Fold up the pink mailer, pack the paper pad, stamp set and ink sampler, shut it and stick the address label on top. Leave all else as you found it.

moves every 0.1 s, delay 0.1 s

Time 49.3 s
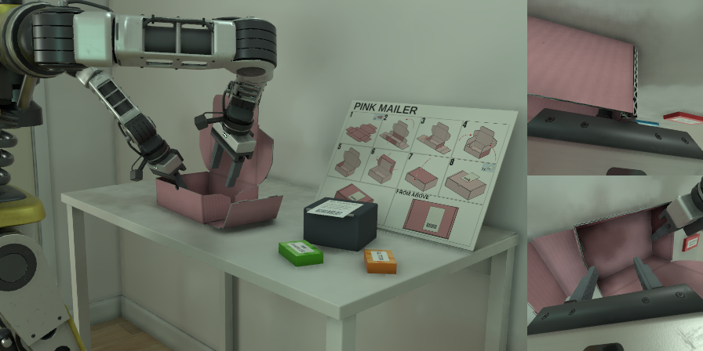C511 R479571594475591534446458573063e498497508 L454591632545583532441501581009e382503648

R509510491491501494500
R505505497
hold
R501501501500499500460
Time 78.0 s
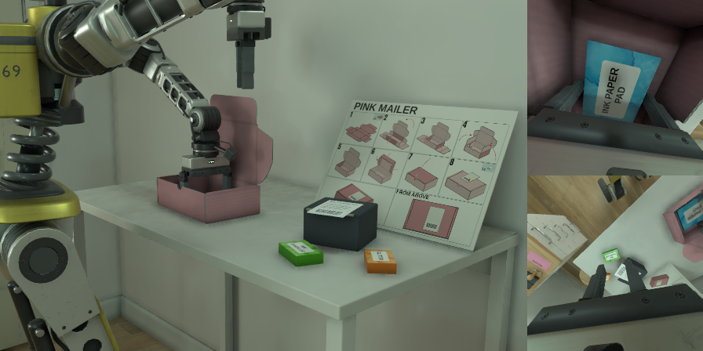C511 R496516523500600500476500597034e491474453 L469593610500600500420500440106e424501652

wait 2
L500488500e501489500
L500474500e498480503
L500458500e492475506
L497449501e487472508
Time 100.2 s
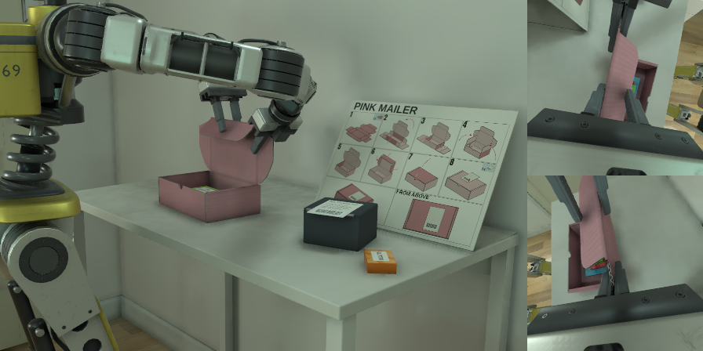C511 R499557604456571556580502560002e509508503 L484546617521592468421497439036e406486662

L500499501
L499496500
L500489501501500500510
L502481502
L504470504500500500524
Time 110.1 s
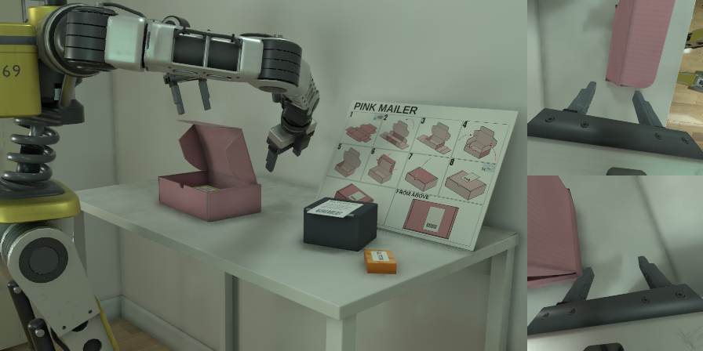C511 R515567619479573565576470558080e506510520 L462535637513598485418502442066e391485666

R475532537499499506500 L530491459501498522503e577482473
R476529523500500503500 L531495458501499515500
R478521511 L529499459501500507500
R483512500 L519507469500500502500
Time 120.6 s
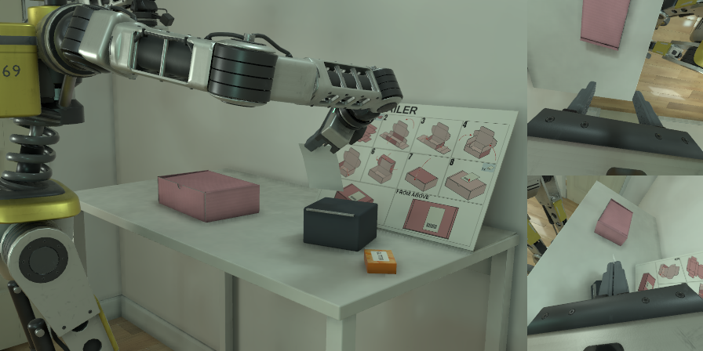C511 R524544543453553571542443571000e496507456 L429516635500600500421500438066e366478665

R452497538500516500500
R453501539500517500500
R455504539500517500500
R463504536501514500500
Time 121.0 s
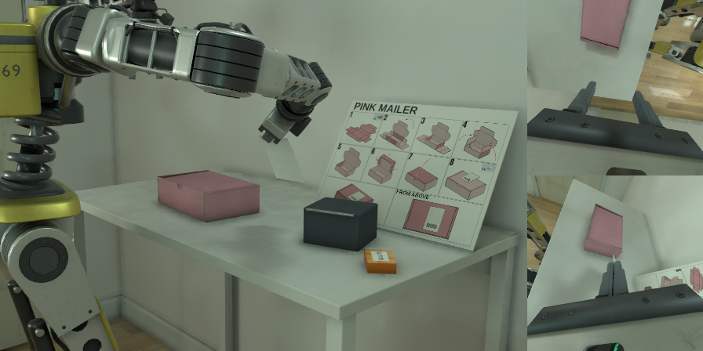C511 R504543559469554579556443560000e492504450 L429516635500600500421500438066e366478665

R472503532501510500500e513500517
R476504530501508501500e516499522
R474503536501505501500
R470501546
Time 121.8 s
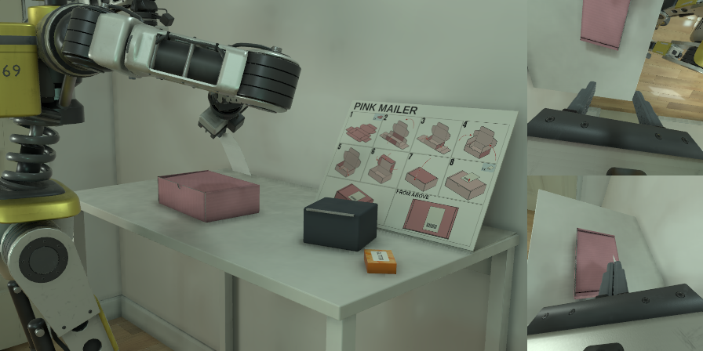C511 R475544599484552584566443549000e507515488 L429516635500600500421500438066e366478665

R482507535e498515542
R492515517
R499515504
R501507500
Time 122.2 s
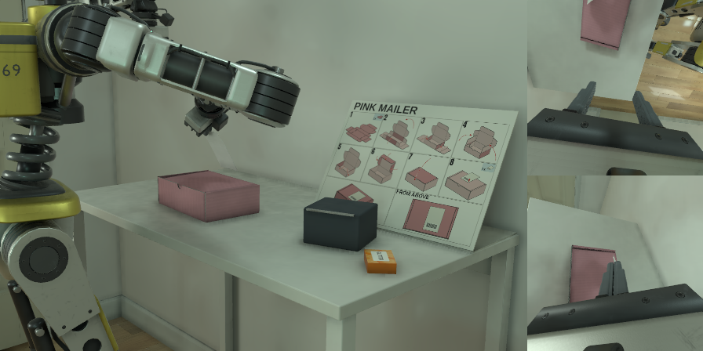C511 R469547611484552584566443549000e506519499 L429516635500600500421500438066e366478665

hold
hold
R503507502
R504515503500499500500
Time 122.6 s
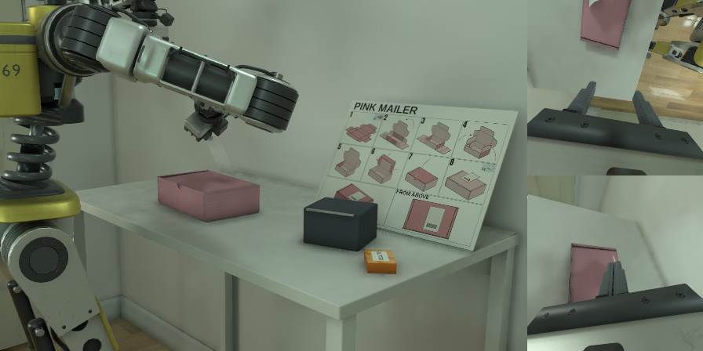C511 R469549611484552584566443548000e506521499 L429516635500600500421500438066e366478665

R500519500500498500500
R495520496
R491520493
R489518491
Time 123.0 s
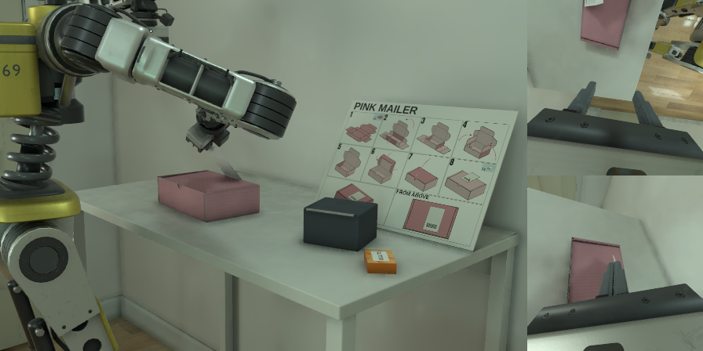C511 R469556611483552583565443550000e504524498 L429516635500600500421500438066e366478665

R489518491
R490519492
R492517494
R495514495
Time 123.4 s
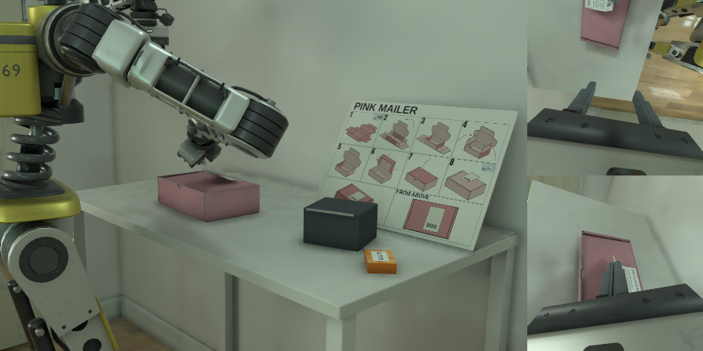C511 R464565607483552583565443549000e500533495 L429516635500600500421500438066e366478665

R498508497
R499503499500500500516
Re502498501
R498499499
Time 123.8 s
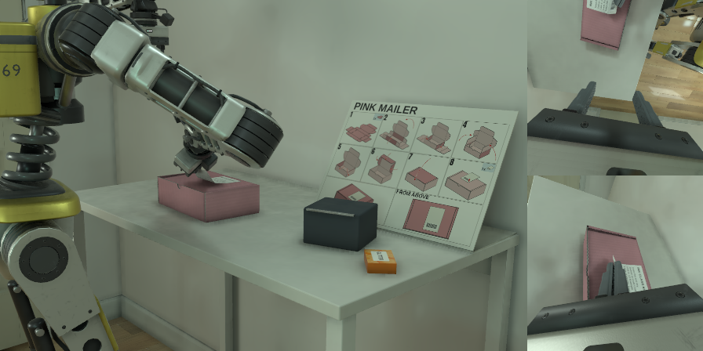C511 R463568606483552584565442549014e499534494 L429516635500600500421500438066e366478665

R494494496
R492488494498501500500
R496485497493502500500
R504485504486503501496
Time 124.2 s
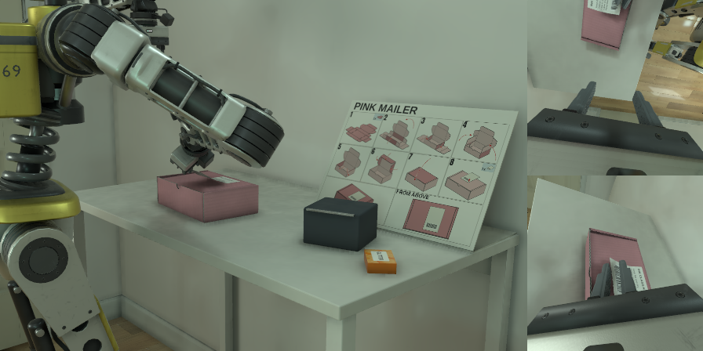C511 R460566605483553583565443550016e499534494 L429516635500600500421500438066e366478665

R514489512479505502500
R521493517475506502500
R523501517473507501500
R522510516472507501497
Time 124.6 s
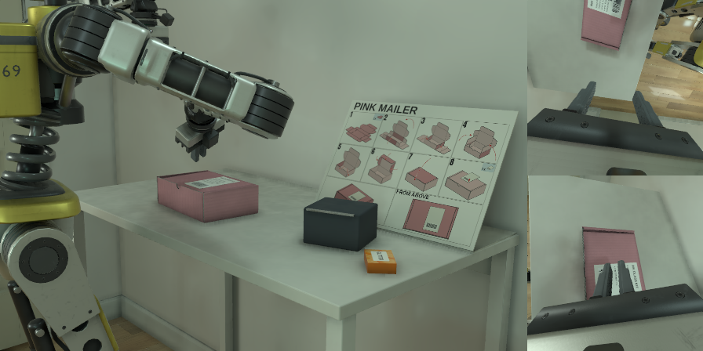C511 R466561609487574566570460559012e505522508 L429516635500600500421500438066e366478665

R521518515472507502500
R520521514474506502500
R516519512479505501500
R512514509484504501500
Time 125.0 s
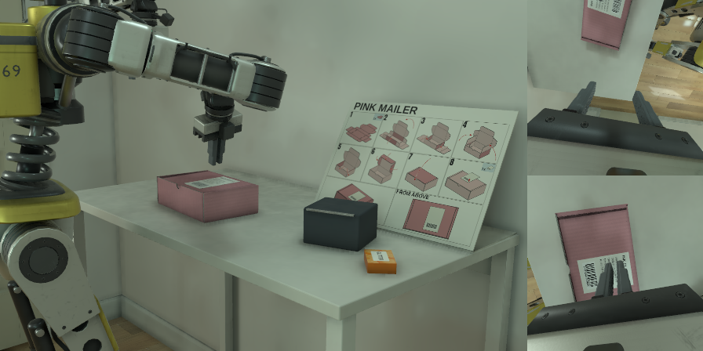C511 R476569616489595529578490562008e500514533 L429516635500600500421500438066e366478665

R507507504491503500500
R503502501497501500503
R501500500500500500503
R500500500501500499497
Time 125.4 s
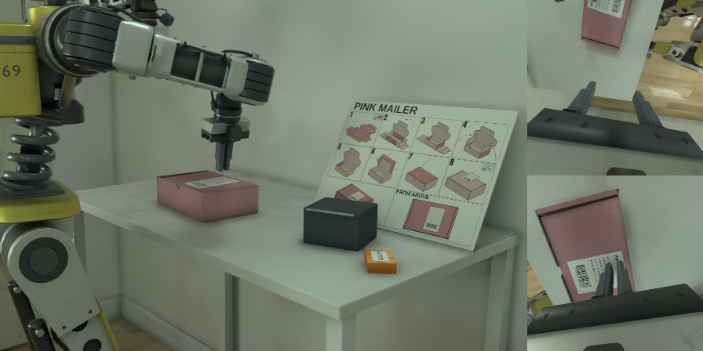C511 R478571618489598518580498561011e497513537 L429516635500600500421500438066e366478665

hold
hold
R501500500
hold
hold
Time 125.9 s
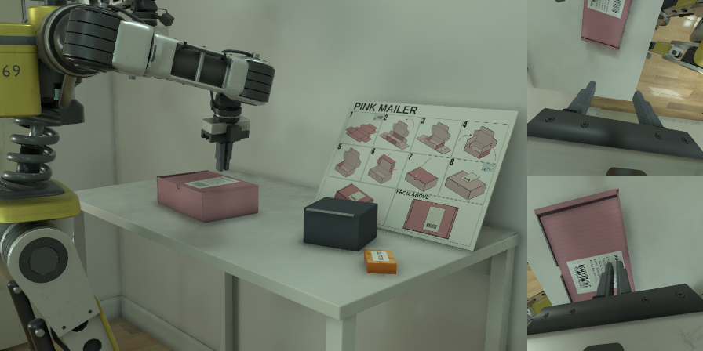C511 R478571618490598518580497561006e497513537 L429516635500600500421500438066e366478665

hold
R499507498500501501500
R498514496500502501500
R498516497
R499512499
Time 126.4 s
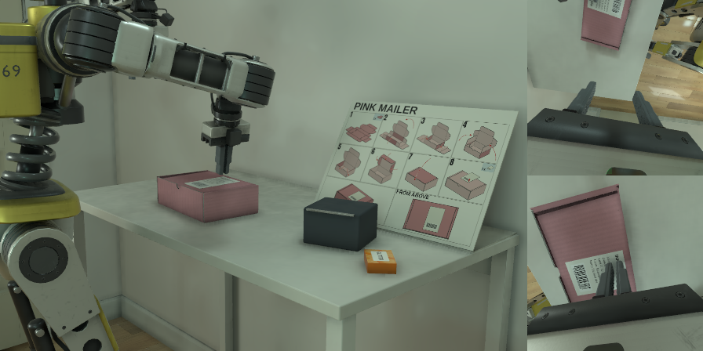C511 R478574617489598518580498559006e497515536 L429516635500600500421500438066e366478665

R500502500
R498494499
R490493493
R482498486
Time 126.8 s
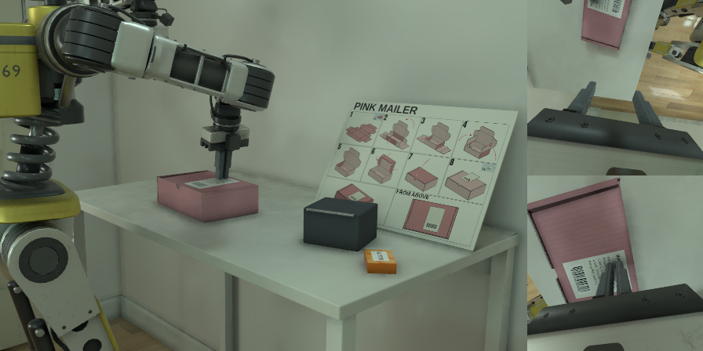C511 R477576617489598518581498559006e497515536 L429516635500600500421500438066e366478665

R486506489
R495510496
R499503500
R498494499
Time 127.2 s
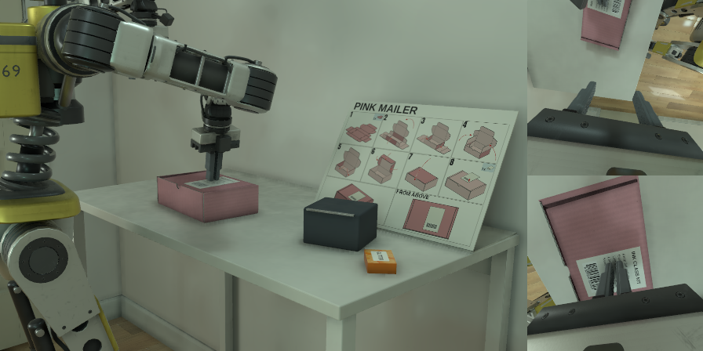C511 R472577613489598519581497559006e498516533 L429516635500600500421500438066e366478665

R490493493
R482497487
R486506489
R495511496
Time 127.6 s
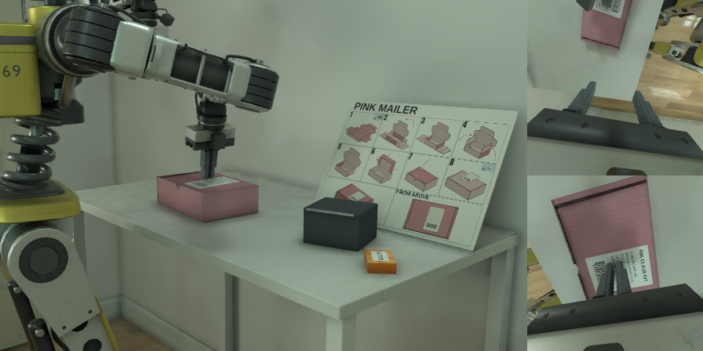C511 R467575609489598519581497559006e499517532 L429516635500600500421500438066e366478665

R500503500
R498493499
R490492493
R483497487
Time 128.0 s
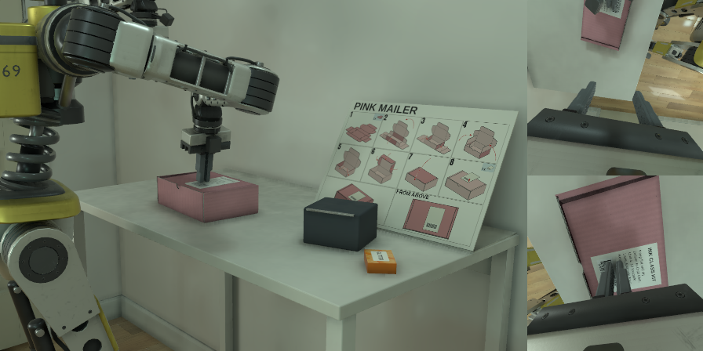C511 R467576609489598518581498559006e499517532 L429516635500600500421500438066e366478665

R487507489
R495512496
R499503500
R500492501
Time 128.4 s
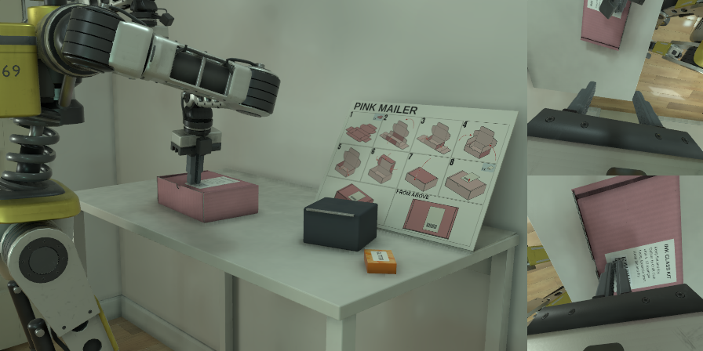C511 R462577605490598519581497559006e499518530 L429516635500600500421500438066e366478665

R500491501
hold
hold
hold
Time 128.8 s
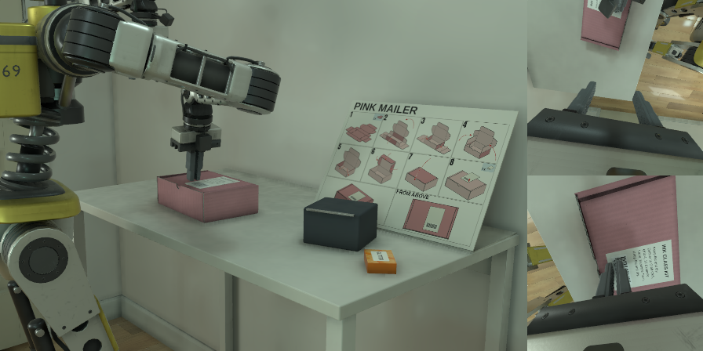C511 R461575605489598519581498559006e500517530 L429516635500600500421500438066e366478665

R500486500500500499510
R498471499500500499530
R491461495500500500500
R485458490500500501521
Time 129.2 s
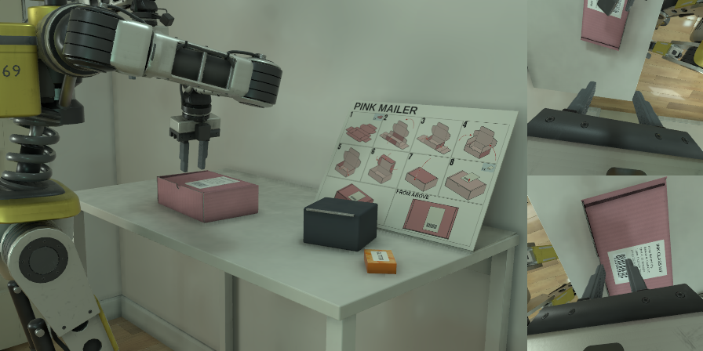C511 R461567605490598519581497559036e501513531 L429516635500600500421500438066e366478665

R480456487
R477459485499500500512
R479466487
R484475490
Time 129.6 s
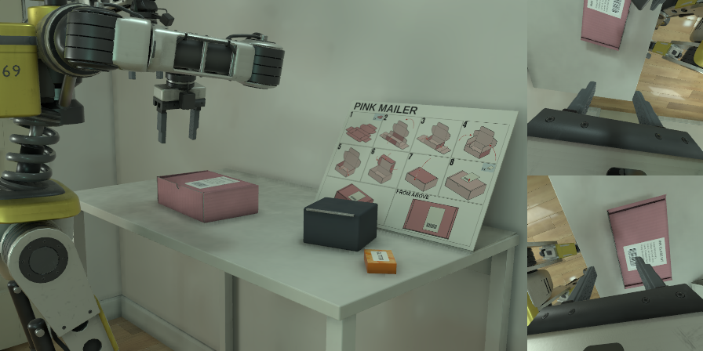C511 R451547598490598518581497559069e502503533 L429516635500600500421500438066e366478665

R491487495
R497496499
hold
hold
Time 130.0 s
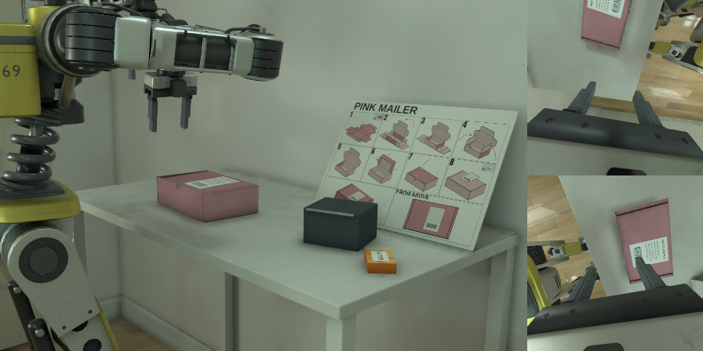C511 R449543597490598518581497559069e501501534 L429516635500600500421500438066e366478665

hold
R500500500
hold
hold
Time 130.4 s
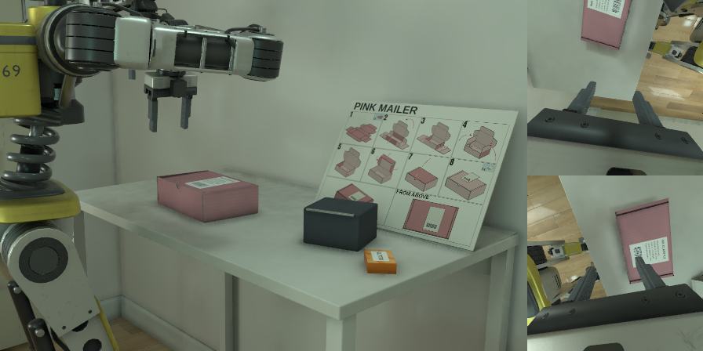C511 R449543597490598518581498559069e501501534 L429516635500600500421500438066e366478665

hold
hold
hold
hold
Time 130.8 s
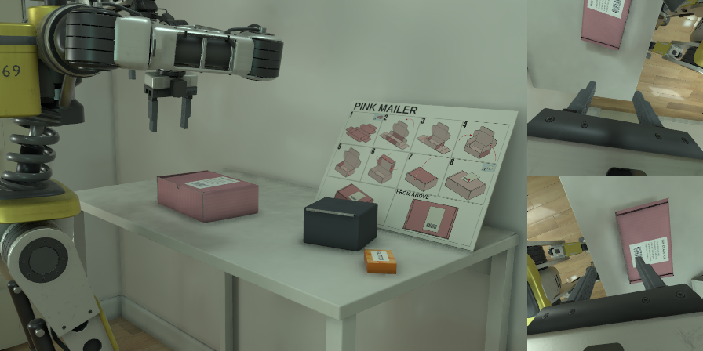C511 R449543597490598518581498559069e501501534 L429516635500600500421500438066e366478665

done
